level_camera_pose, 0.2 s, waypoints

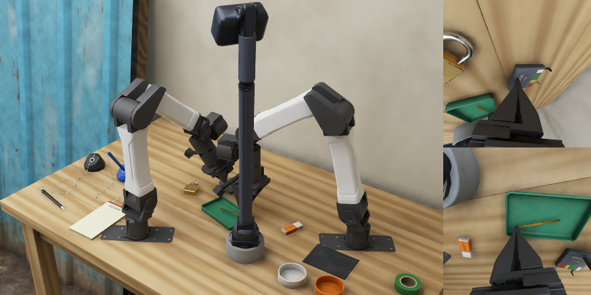R 56 959 1340, 3 100 -2, -81 4 58, 0. L 3 960 1509, 51 86 -3, 73 -42 54, 0. Camera 984, 0 49 87, 100 0 0
R514740585503600498419504558000 L501740627551586497573458554000

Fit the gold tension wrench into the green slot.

R518734591502600498412502547000 L501740627551586496573459554000
